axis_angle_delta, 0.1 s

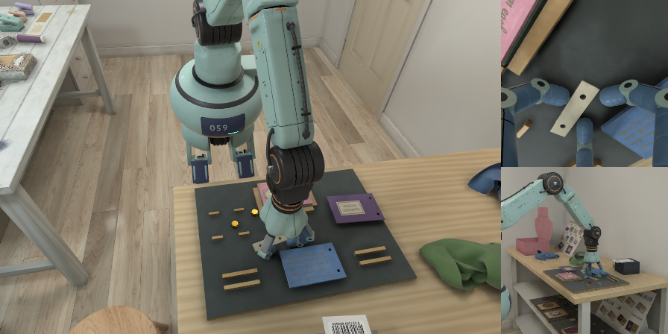R 522 60 12, 0 0 -100, 98 20 0, 36, tips 0 -26 133, 22 13 132, -22 13 132. Base. Camera 848 -93 615, -68 16 -72, 19 98 4

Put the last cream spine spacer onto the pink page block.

position: 0.0 0.0 0.0; gripper: 3.4; thumb: 0.0 0.2 0.0; index: -0.2 -0.1 0.0; middle: 0.2 -0.2 0.0
base: 0.0 0.0 0.0
